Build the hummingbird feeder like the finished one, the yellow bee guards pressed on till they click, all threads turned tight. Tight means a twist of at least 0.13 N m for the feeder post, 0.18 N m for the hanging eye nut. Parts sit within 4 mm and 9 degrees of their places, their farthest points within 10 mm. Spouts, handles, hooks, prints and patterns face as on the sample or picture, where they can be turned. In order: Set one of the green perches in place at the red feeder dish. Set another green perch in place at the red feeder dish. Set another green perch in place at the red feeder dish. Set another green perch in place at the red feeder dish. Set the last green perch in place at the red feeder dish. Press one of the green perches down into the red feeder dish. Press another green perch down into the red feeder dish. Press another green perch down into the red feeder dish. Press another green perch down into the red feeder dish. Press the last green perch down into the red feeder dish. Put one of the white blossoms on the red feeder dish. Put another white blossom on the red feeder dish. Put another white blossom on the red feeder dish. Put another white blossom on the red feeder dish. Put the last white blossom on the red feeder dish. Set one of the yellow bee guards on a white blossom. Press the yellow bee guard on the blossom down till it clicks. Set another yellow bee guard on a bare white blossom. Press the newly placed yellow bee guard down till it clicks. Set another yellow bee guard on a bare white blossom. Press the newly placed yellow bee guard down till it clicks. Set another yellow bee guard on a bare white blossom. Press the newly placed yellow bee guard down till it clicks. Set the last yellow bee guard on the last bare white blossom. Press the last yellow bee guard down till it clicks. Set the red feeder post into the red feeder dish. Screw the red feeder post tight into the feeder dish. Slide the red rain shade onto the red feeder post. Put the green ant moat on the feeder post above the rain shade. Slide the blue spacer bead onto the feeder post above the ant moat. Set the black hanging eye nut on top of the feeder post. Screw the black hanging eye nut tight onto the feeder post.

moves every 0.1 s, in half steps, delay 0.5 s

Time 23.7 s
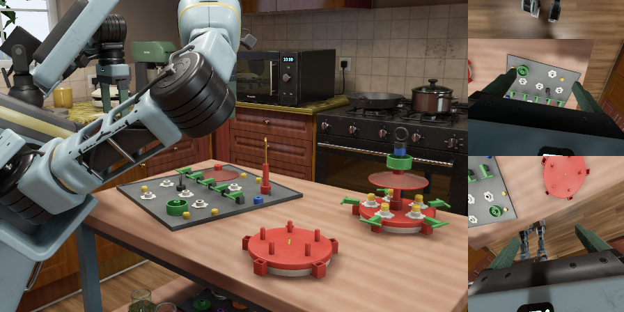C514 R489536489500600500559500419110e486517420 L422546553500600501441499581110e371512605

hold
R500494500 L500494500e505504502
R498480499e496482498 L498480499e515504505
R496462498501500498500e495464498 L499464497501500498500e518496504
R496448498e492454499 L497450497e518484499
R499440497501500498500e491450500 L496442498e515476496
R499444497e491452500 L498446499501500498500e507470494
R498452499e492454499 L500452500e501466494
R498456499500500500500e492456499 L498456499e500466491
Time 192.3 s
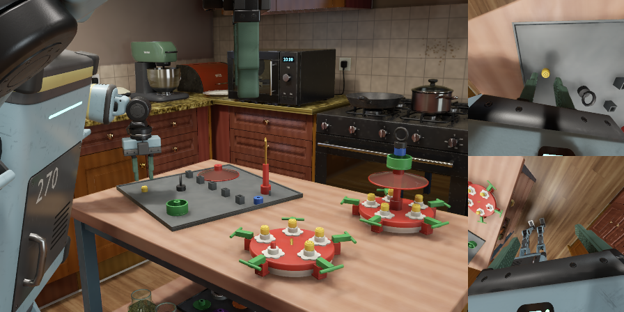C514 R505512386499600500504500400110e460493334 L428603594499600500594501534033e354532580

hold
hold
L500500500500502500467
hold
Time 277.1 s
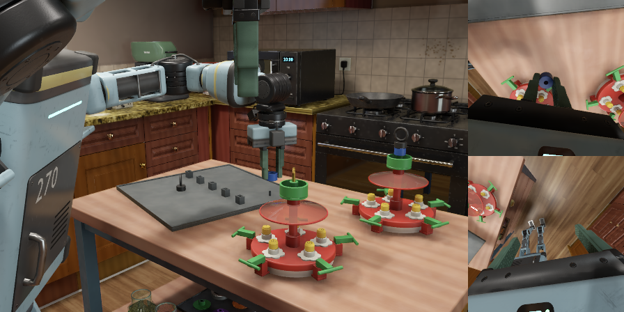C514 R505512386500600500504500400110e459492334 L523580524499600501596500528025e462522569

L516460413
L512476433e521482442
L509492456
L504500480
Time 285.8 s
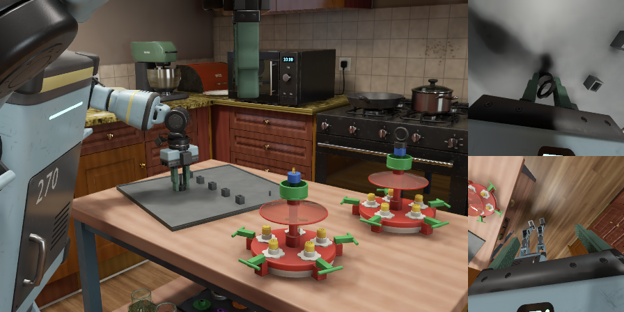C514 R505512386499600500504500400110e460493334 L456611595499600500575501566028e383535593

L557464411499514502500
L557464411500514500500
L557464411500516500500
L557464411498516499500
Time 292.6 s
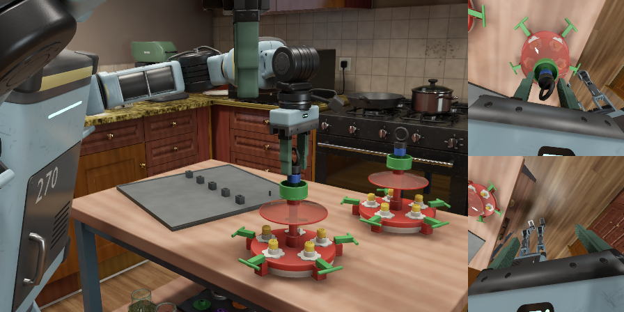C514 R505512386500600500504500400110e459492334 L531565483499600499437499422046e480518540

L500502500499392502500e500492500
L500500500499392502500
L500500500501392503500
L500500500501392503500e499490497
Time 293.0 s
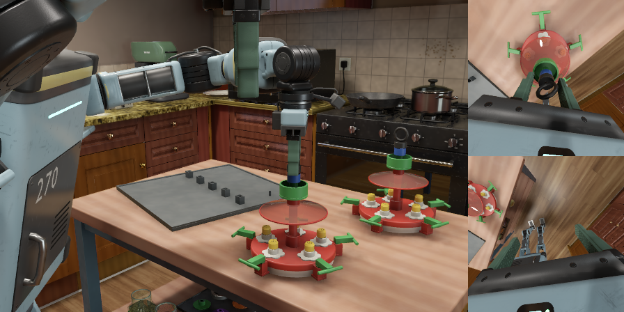C514 R505512386499600500504500400110e459492334 L531565484498600499492499400046e480517540

L500500500501392503500
L500500500502390501500
L500502500502392501500e498490499
L500500500499392502500
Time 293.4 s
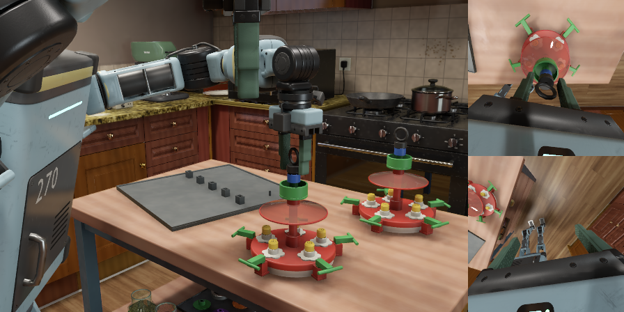C514 R505512386499600500504500400110e460493334 L531565483499600499566500425046e479516540

L500498500499392502500e496486500
L499500502501392503500
L500500500501392503500
L500502500501392503500e499492497
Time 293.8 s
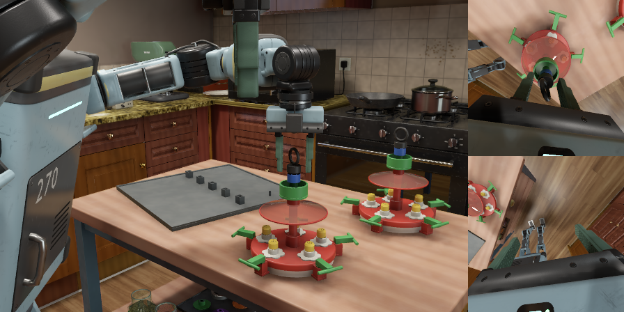C514 R505512386500600500504500400110e459493334 L531565483499600499600501496046e479514540

L502500501499392502500
L500498500500392500500e496484500
L499500502502392501500
L500500500501390503500
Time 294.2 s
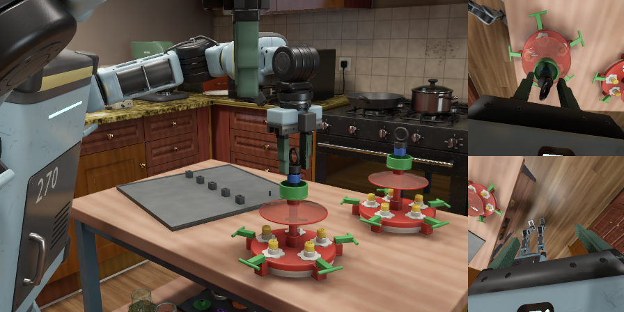C514 R505512386500600500504500400110e459492334 L531565483499600499573501569046e479511540

L500502500499392502500e496486498
L500500500499392502500
L500498500501392503500
L500502500501392503500e498488495
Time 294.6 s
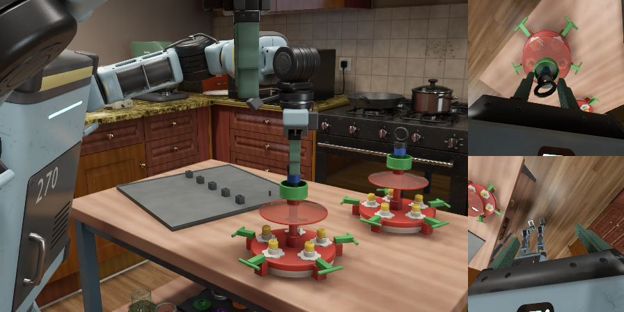C514 R505512386499600500504500400110e459493334 L531565484499600499501501600046e478509539

L500500500502392501500
L500498500500394500500e495480496
L500500500500402500500
L500500500500418500500
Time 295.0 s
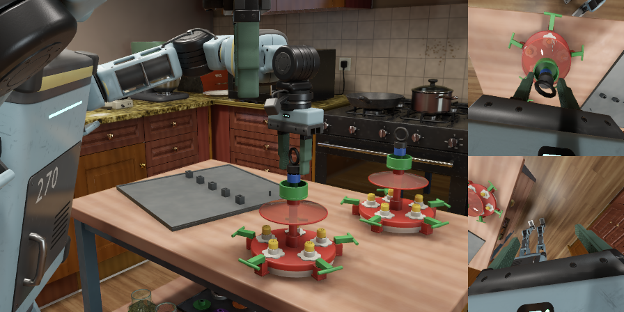C514 R505512386500600500504500400110e459492334 L531565484499600499429500570046e477506539

L500500500499452502500
L500500500499482502500
hold
L500500500500500500460
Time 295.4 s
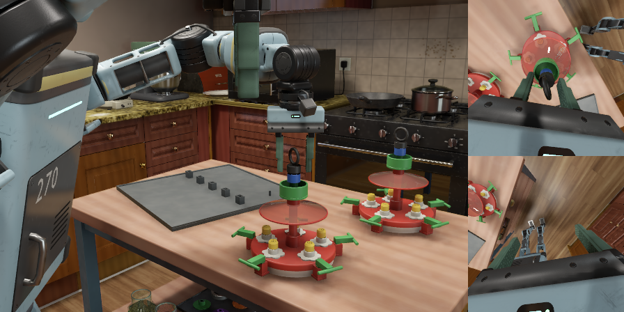C514 R505512386499600500504500400110e459493334 L531565483499600499400499497046e477503538

L500500500501502498460
L500500500501502498460
L502500501500500500500
L502500501500504500500
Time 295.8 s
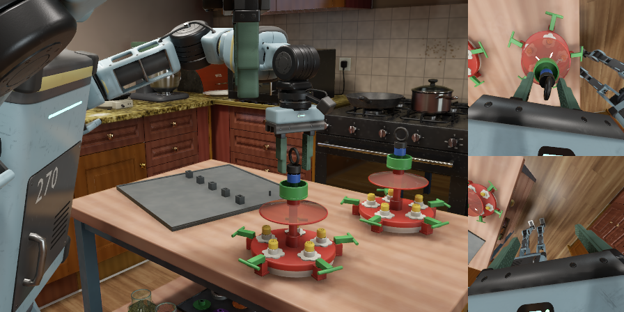C514 R505512386499600500504500400110e459493334 L531565484498600499409498459046e477502537

L502502501500534500500
L502502501500566500500e502506501
L502502501501590498500
L500504500499602497500
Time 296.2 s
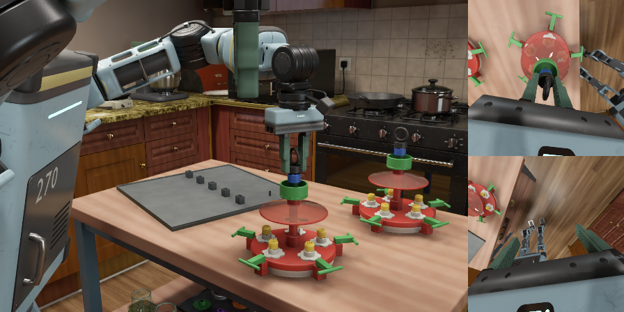C514 R505512386500600500504500400110e459493334 L530565483499600499408499460028e476502537

L500504500499606497500e504516506
L500504500499608497500
L500504500499608497500
L500504500499608497500e503514503
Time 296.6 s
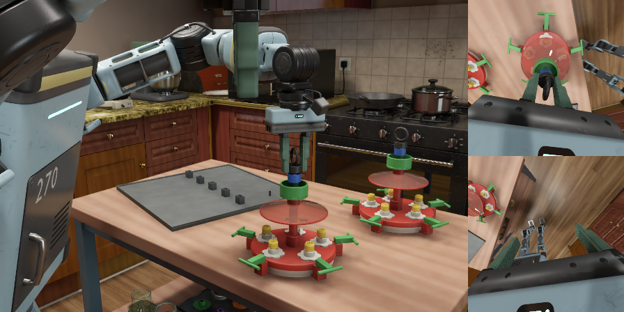C514 R505512386500600500504500400110e459493334 L530565483498600499401498483028e477503537

L500504500499610497500
L500504500499610497500
L500504500499608497500e502512505
L500504500498608499500
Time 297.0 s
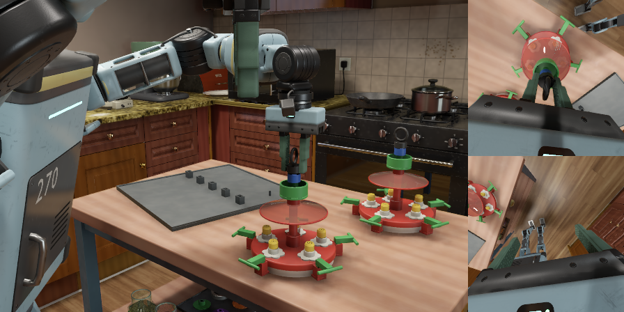C514 R505512386500600500504500400110e459492334 L530565484498600499418499557028e478506538

L500504500498608499500e500508504
L499504502496610498500
L499504502496610498500
L499504502498608499500e503514503
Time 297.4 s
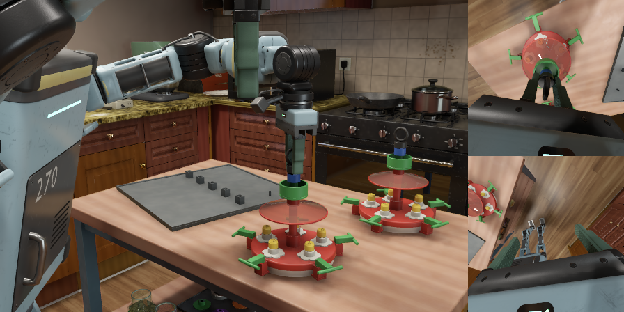C514 R505512386499600500504500400110e459492334 L531565483498600500484500599028e478509539

L500504500498608499500
L500504500498608499500e501510503
L499504502499608497500
L499504502499608497500
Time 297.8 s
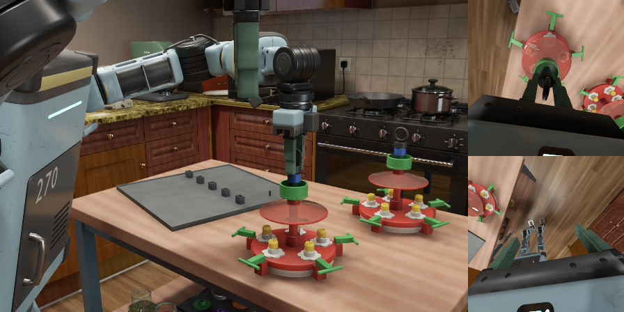C514 R505512386499600500504500400110e459492334 L531565483499600500560501580028e479511539

L501504503499610497500e501508503
L502504501499608497500
L502504501499608497500
L500504500499608497500e501508503
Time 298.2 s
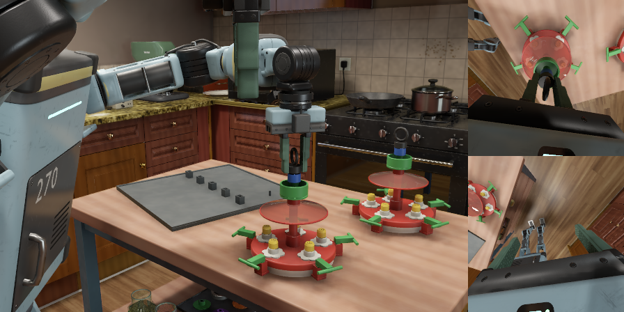C514 R505512386499600500504500400110e459493334 L531565483499600499599501512028e479514540

L500504500497608497500
L500504500497608497500
L500504500496610498500e500506504
L501504498496608498500
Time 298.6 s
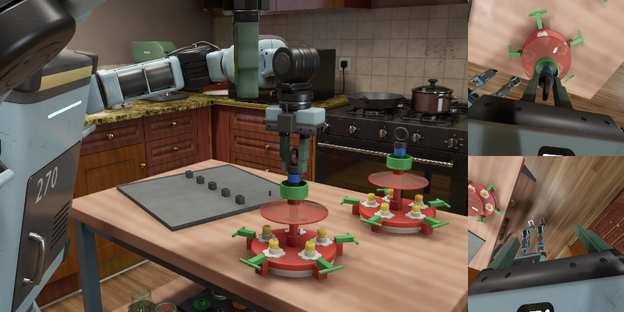C514 R505512386500600500504500400110e459492334 L531565483499600499577501437028e479515540

L501502498496596498500
L501502498496582498500
L501502498498550499500
hold
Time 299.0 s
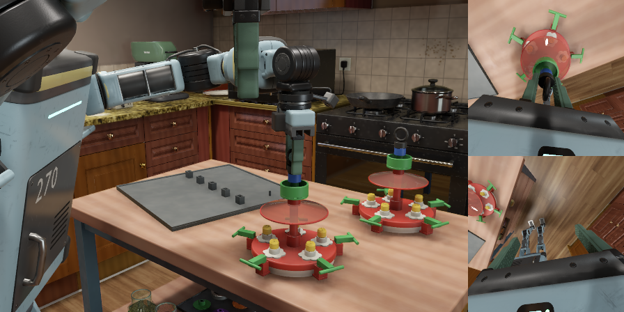C514 R505512386499600500504500400110e459492334 L530565484499600500508500400028e480517540

hold
hold
L499502497498500499518
L499500497
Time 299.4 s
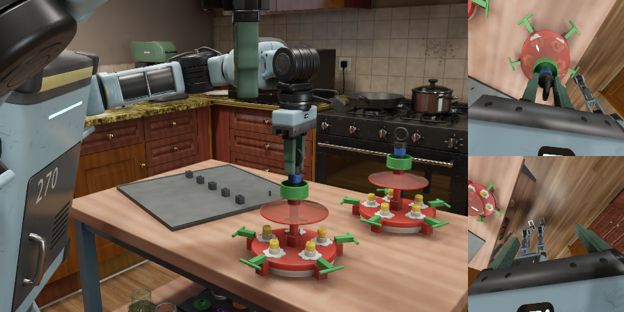C514 R505512386499600500504500400110e460493334 L531565484499600500441499419028e480519540

hold
hold
L500500500499482502500e497492501
L500500500499450502500
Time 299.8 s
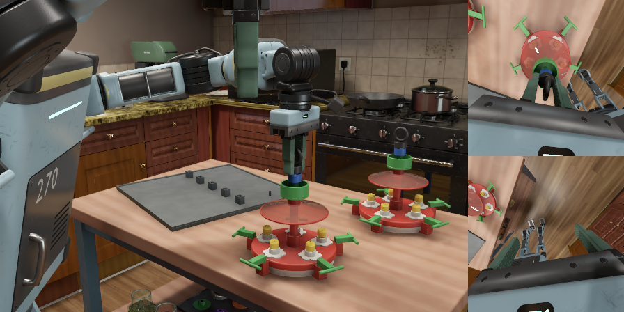C514 R505512386500600500504500400110e460493334 L531565484499600500435499424028e480519540

L502498501499420502500
L502500501502402501500e497494501
L500502500502394501500
L498500499501392503500e498490499
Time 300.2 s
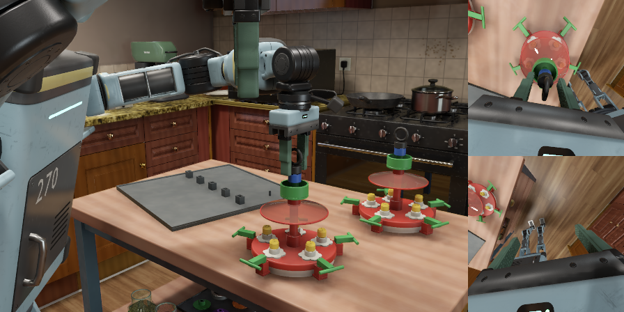C514 R505512386499600500504500400110e460493334 L530565483499600499435499424046e480519540

L500500500499392502500
L500500500499392502500
L500500500501392503500e498492499
L500500500501392503500
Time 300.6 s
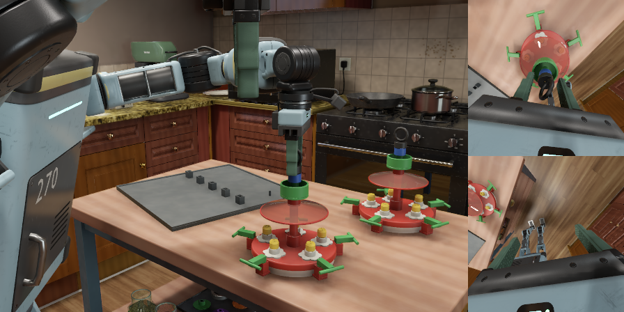C514 R505512386499600500504500400110e460493334 L531565484499600499482499402046e480518540

L500498500502392501500
L500502500501392503500e498490499
L500502500501390503500
L500500500501390503500
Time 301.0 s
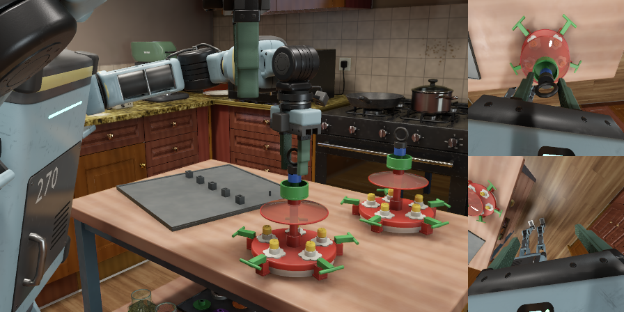C514 R505512386499600500504500400110e459493334 L531565483499600499558499418046e479516540

L500498500499392502500e499488497
L500500500500392500500
L500500500502392501500
L499502502501392503500e499490497
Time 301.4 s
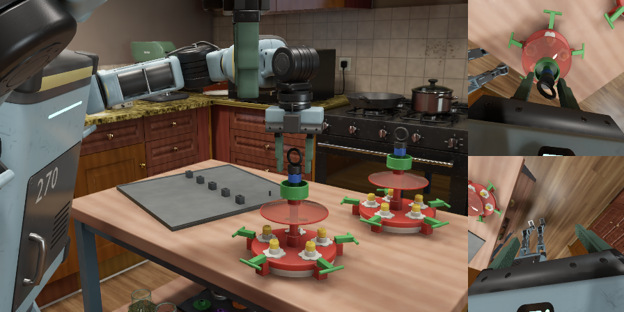C514 R505512386499600500504500400110e460493334 L531565483499600499599501485046e479514540

L502500501499392502500
L500500500499392502500e496486498
L499500502501392503500
L500498500501392503500
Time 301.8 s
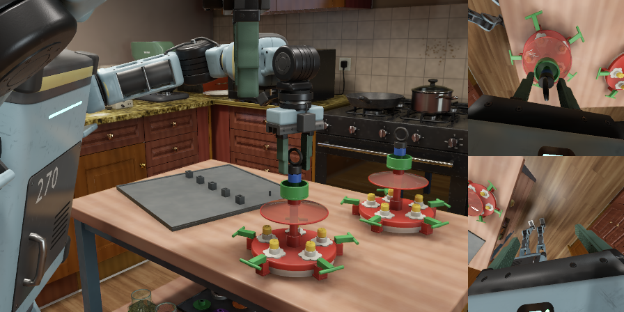C514 R505512386500600500504500400110e459492334 L531565483499600499579501561046e479512540

L500502500499392502500e499486497
L500500500500392500500
L500498500502390501500
L500498500501392503500e496484494
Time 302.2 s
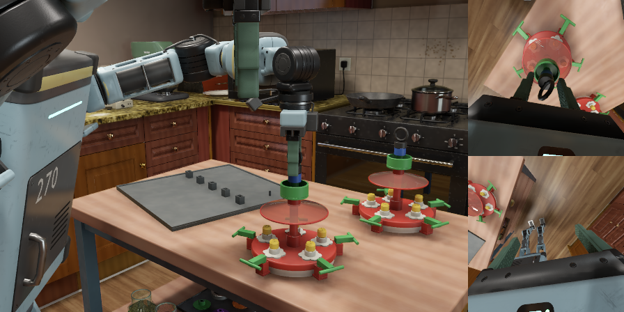C514 R505512386499600500504500400110e459492334 L531565483499600499511501599046e478510539

L500502500499392502500
L500500500500392500500
L500502500501398503500e495486496
L500500500499408502500
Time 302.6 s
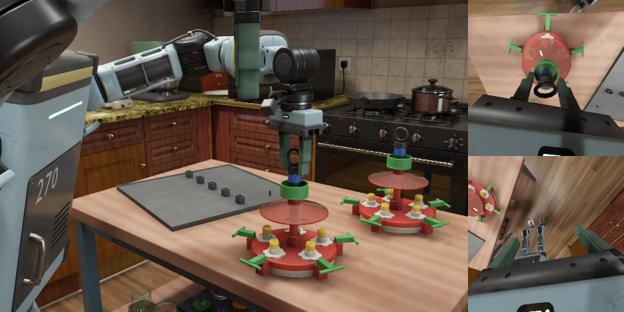C514 R505512386499600500504500400110e460493334 L531565484499600499436500577046e478507539

L500498500500434500500
L500500500500468500500
hold
hold
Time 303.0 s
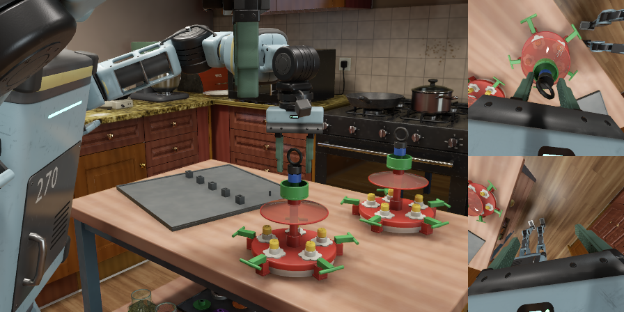C514 R505512386499600500504500400110e459492334 L531565484499600499400499507046e477504538

L500500500500502500460
L500500500500502500460
L500500500500500500460
hold
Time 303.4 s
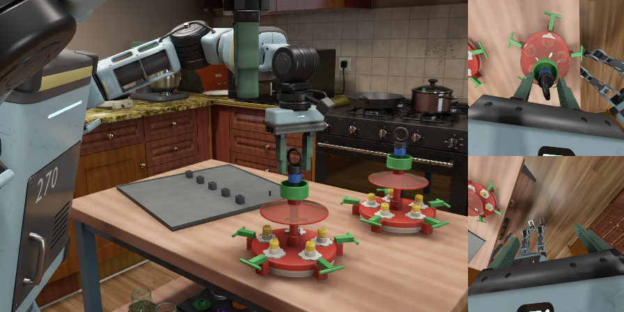C514 R505512386499600500504500400110e459492334 L530565483499600499409498459046e477502537

hold
L500500500500500500465
hold
hold
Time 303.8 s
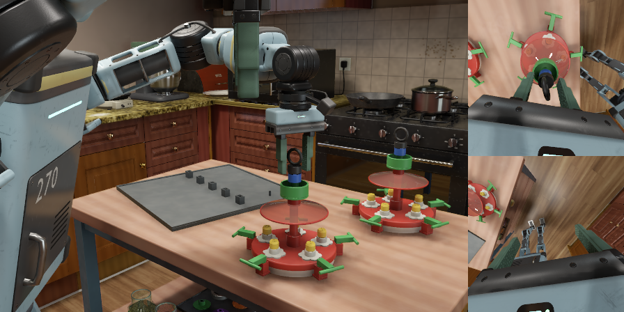C514 R505512386499600500504500400110e459492334 L531565483499600499409498460046e477502537

L500500500500518500500
L500502500500550500500
L500502500500580500500e501508503
L500502500501598498500
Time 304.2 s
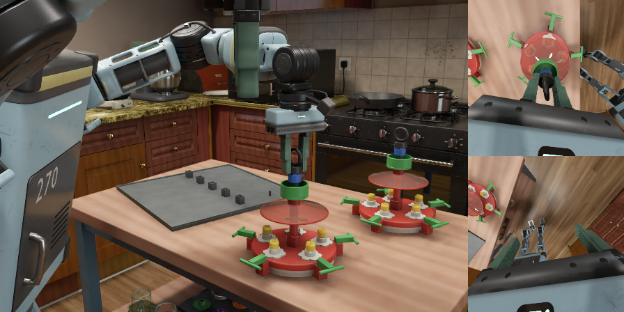C514 R505512386499600500504500400110e459492334 L531565483499600499409498459026e477502537

L500504500499606497500
L500504500499608497500e503516508
L498504499499608497500
L500504500499608497500
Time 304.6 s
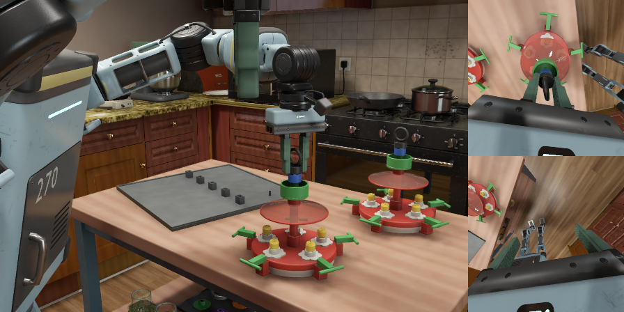C514 R505512386499600500504500400110e459492334 L531565483499600499403498475026e477503538

L500504500499610497500e503514503
L500504500497608497500
L500504500497608497500e499508508
L500504500496610498500
